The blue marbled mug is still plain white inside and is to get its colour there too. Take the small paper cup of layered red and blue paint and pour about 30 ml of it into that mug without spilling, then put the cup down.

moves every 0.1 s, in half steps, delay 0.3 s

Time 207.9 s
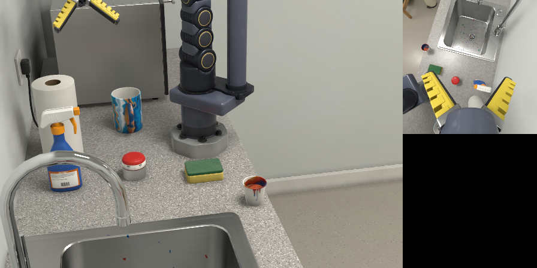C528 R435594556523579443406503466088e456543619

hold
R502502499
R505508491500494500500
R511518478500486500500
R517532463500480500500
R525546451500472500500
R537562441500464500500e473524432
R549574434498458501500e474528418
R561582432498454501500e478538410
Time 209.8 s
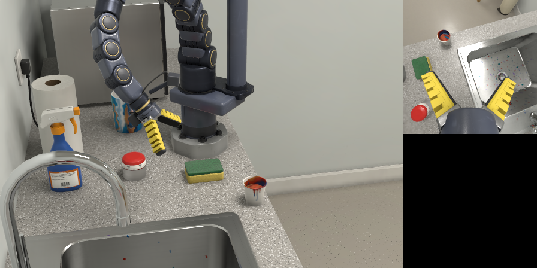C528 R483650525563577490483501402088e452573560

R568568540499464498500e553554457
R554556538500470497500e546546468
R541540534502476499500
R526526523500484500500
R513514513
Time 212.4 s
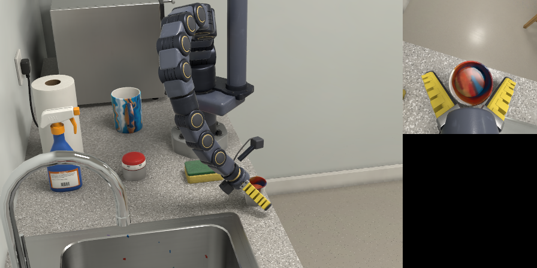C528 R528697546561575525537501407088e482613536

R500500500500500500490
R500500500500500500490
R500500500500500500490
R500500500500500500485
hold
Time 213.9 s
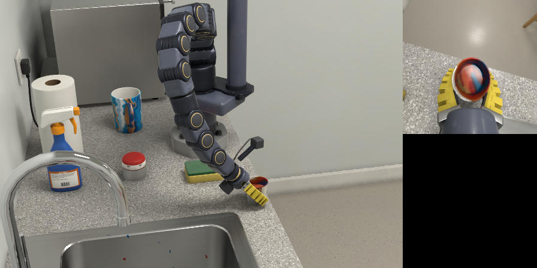C528 R528697546561575525537501407039e482613536

R497474500
R487450497499506498500
R476430496499512498500
R462420498500520500500
R452418495500526500500
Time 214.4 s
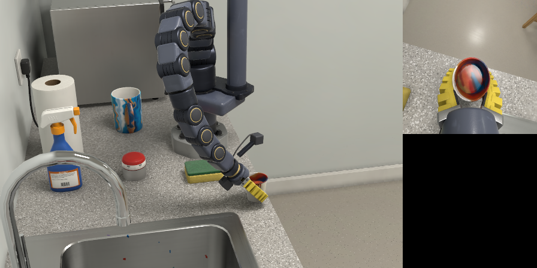C528 R528694546561575524537500407038e481610536

R449424495500532500500
R449432495502536499500
R445436496502536499500
R439436498501538502500
R433438500501538502500
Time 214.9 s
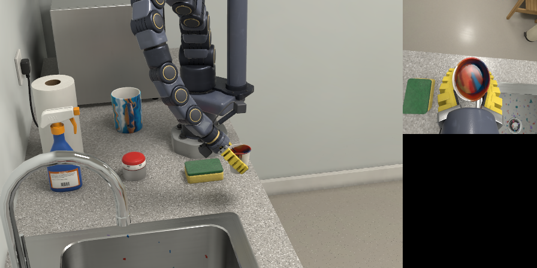C528 R516671544565575507512499401038e468590549

R430440503500538500500
R427442508502538499500
R419442512500538500500
R415444515500538500500
R414448521500536500500
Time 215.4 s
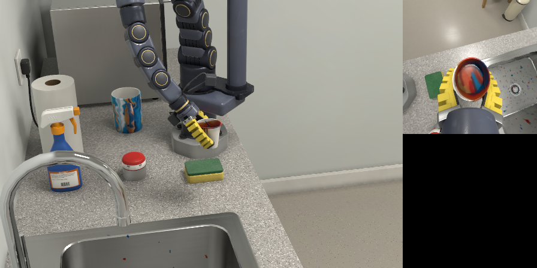C528 R500656544564575486480499402038e456574569

R412452528500536500500
R411456536502538499500
R412462544500538500500
R412464551500538500500
R414470560503538500500
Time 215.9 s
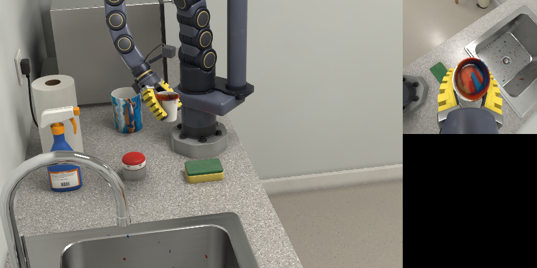C528 R474640551554575462443500418038e452561592

R419476566503536500500
R426480573503536500500
R428486582507536502500
R434492587511536501500
R441498592511536501500
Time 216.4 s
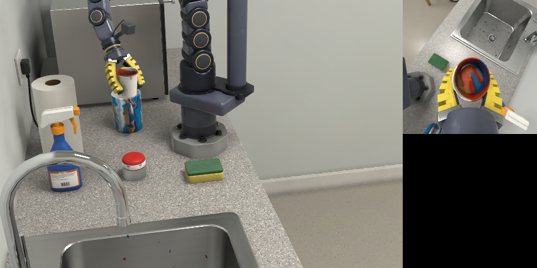C528 R451631567537576446417500443038e453554611

R452504596513536500500
R460510600514536499500
R470516602513534497500
R481520603513534497500
R491526606515534496500
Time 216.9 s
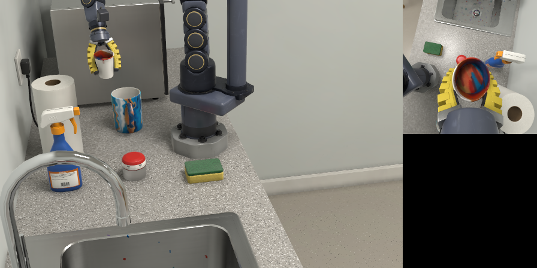C528 R436630589519581444404503472038e456551624

R498530605515534496500
R507536603513534494500
R516540598512532496500
R525546593509530495500
R532550593509526495500
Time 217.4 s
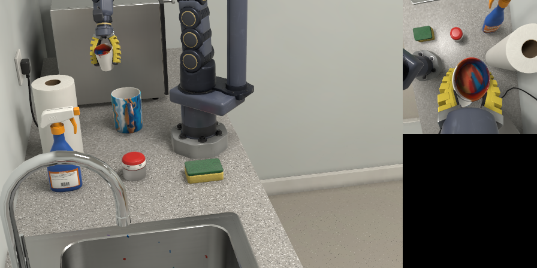C528 R431636618504587451401508506038e456552636

R535554587509520495500
R542556580506516495500
R543556568505514496500
R538548556504512499500
R529536538503508500500
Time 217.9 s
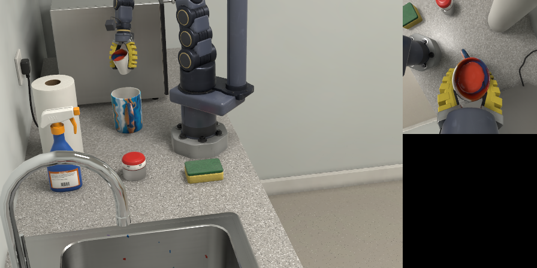C528 R440651646496591459407512534038e457559653

R518522522502504499500
R508508509
R501502502500500500500
R500500500
hold
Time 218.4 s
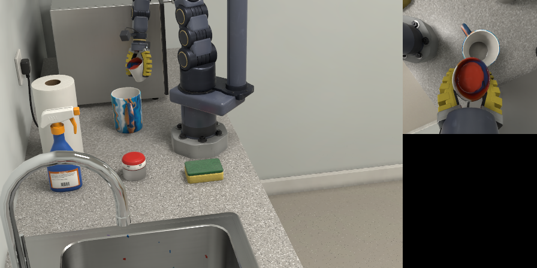C528 R448661658494592461410512542038e461568668

hold
hold
hold
hold
hold
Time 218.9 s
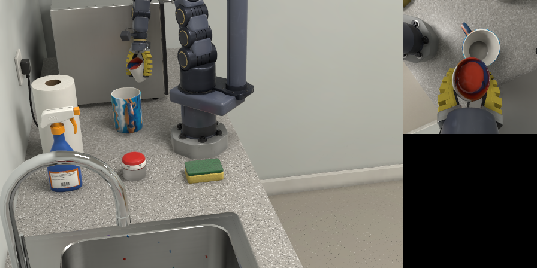C528 R448661658494592461410512542038e461568668

hold
hold
hold
hold
hold
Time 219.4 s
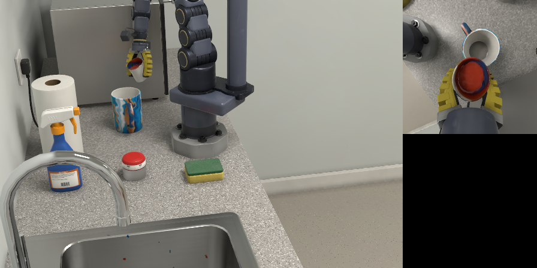C528 R448661658494592461410512542038e461568668

hold
hold
hold
hold
hold
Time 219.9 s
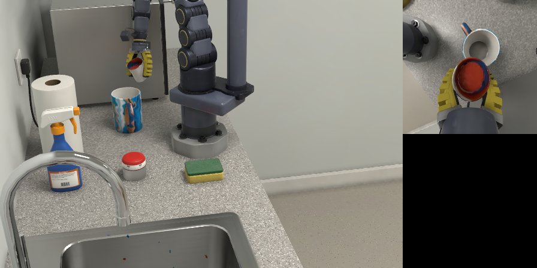C528 R448661658494592461410512542038e461568668

hold
hold
hold
hold
hold
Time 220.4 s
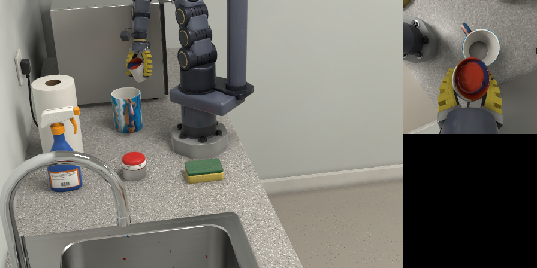C528 R448661658494592461410512542038e461568668

R500500500503500497500
R499500498506500495500
R495500494512502490500
R490500488516502485500
R487504484520500481500
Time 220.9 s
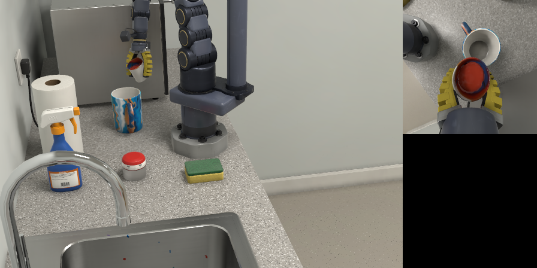C528 R448661658495593463410513542038e461568667

R486506483522500479500
R491504486519500482500
R498502494516500485500
R499500498513500487500
R500498500512500490500
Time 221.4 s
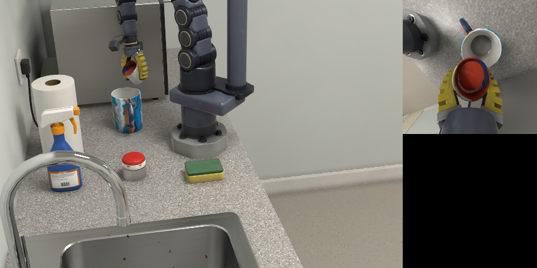C528 R445662654511597479413519546038e448567653

R500498500511500491500
R500500500510500490500
R500500500510500490500
R498500501511500491500
R499498498511500491500
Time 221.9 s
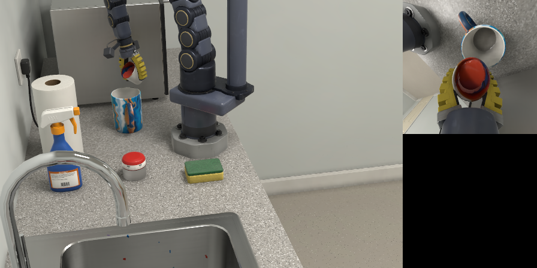C528 R445662654521597490415523548038e440568641

R499498498510500490500
R500498500510500490500
R500498500510500490500
R499498498511500491500
R499498498511500491500
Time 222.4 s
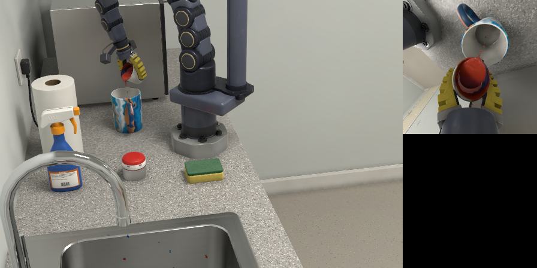C528 R445662654531595500418527551038e435571632

R499498498510500490500
R499500498510500490500
R502500499510500490500
R502498499510500490500
R499498498508500491500
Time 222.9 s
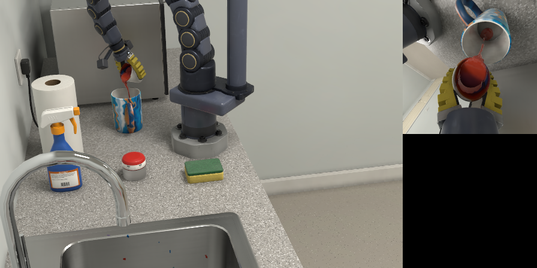C528 R444662654540591509421529553038e431575623

R499500498506500495500
R500500500503500497500
hold
hold
hold
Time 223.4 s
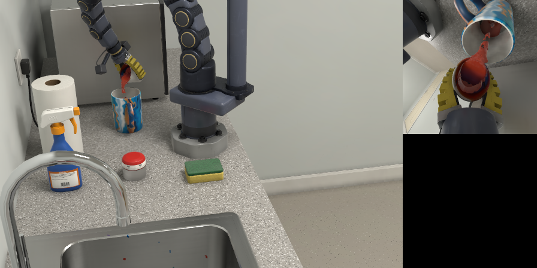C528 R445661653546587516423531556038e429579616

hold
hold
hold
hold
hold
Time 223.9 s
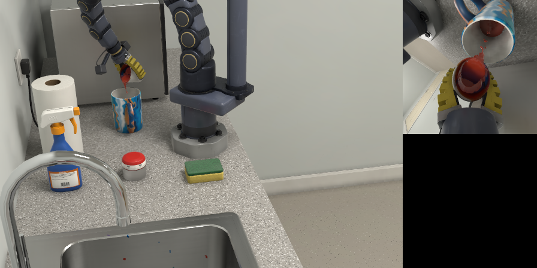C528 R445661653547587516423531556038e429580616

hold
hold
hold
hold
hold
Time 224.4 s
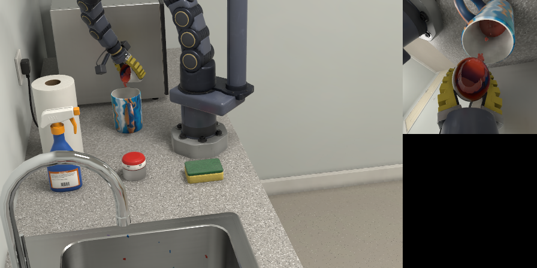C528 R445661653547587516423531556038e429580616

hold
hold
hold
hold
hold
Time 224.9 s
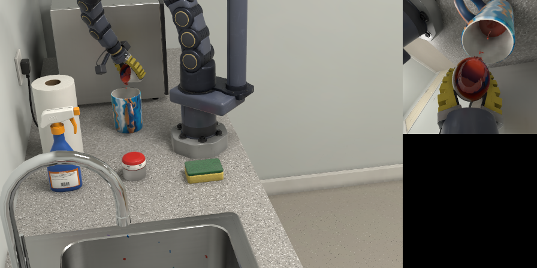C528 R445661653547587516423531556038e429580616

hold
hold
hold
hold
R500500500497500503500
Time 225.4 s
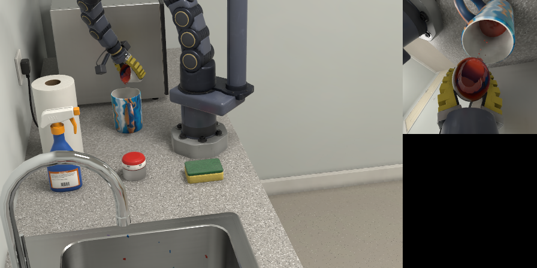C528 R444661653547587516423531556038e429580616

R501500502492502506500
R501502502486500514500
R501502502480500519500
R503504503478500521500
R503504503476500522500
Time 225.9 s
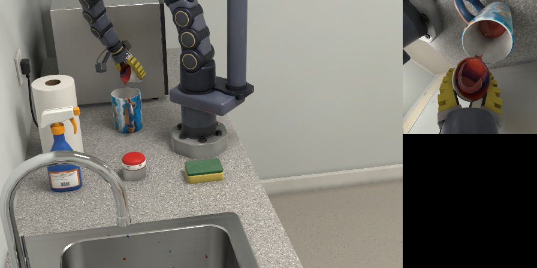C528 R445661654543589512422530555038e429578618

R501502502476500525500
R498500501476500525500
R501500502476500525500
R503498503476500525500
R508494506475500523500
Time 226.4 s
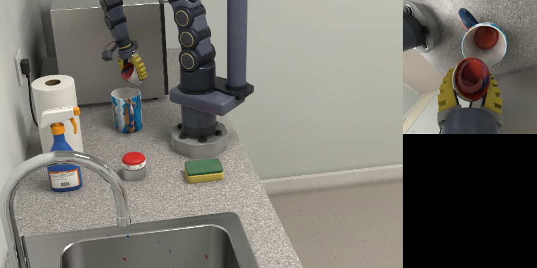C528 R445662654525596493417525549038e437570637

R510490510475500523500
R509490508476500522500
R503490503478500521500
R485474481487496513500
R466454455495490504500
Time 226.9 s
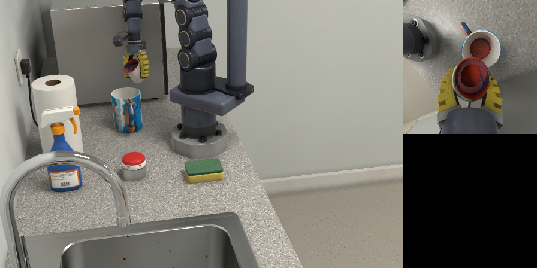C528 R446661655503596471412516544038e453566658

R458442436497486503500
R456442427495484504500
R460444419494482505500
R466448417494480505500
R474450411491476505500
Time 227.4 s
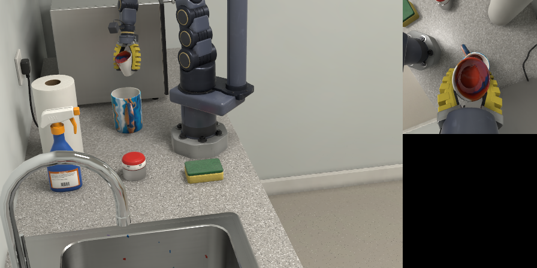C528 R439650645496592460407511535038e458561655

R481456407488470504500
R487460405488468504500
R494464401488466504500
R503472399487466506500
R513476399485468504500
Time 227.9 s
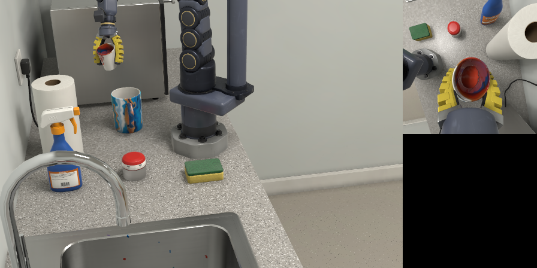C528 R432636621502588453401509511038e457552637

R523480401486468501500
R530486404486466501500
R537492406486466501500
R545496407487466500500
R553502413490466500500
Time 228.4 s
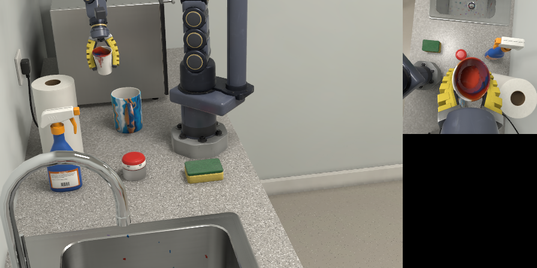C528 R435629593515582445402504479038e457550625

R560506418490464500500
R563512423492464499500
R570518428494464499500
R576522435497464500500
R581528441500464500500
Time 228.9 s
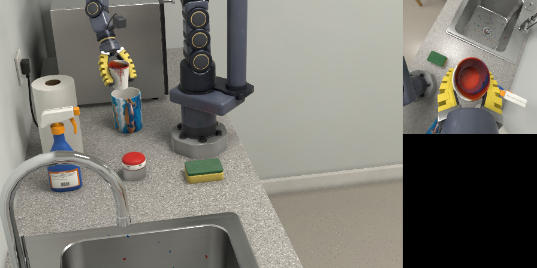C528 R447629571532577445413501450038e455552615

R583532450500464500500
R583536456499464498500
R583540463500464500500
R584544470500464500500
R582548474498466501500
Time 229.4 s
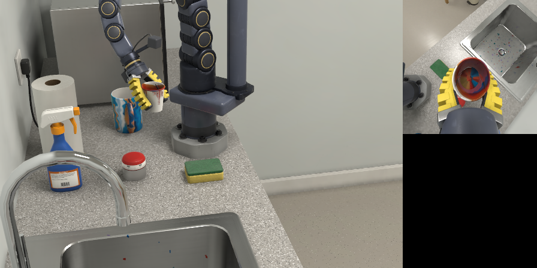C528 R471637552552575460438500421038e454557598

R579550480500464500500
R575552485500464500500
R575556491499464498500
R570558494500464500500
R564560497500464500500
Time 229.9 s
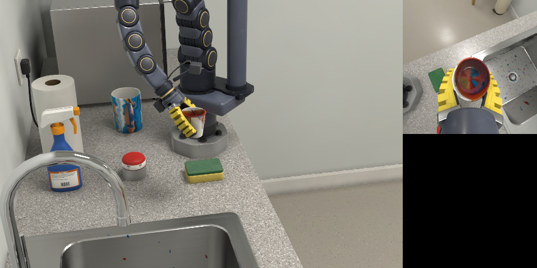C528 R494651545562576480469500405038e455567578

R561560499498464501500
R555560501498466501500
R551560502500464500500
R548560505500464500500
R546568506500470500500
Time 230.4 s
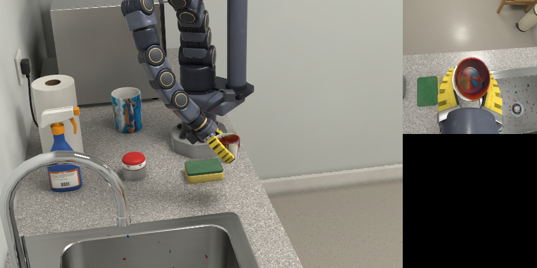C528 R512667543565576502504500400038e462583556

R542574504499476498500
R532566505500480500500
R521552504498486501500
R514540501
R507532502500498500500
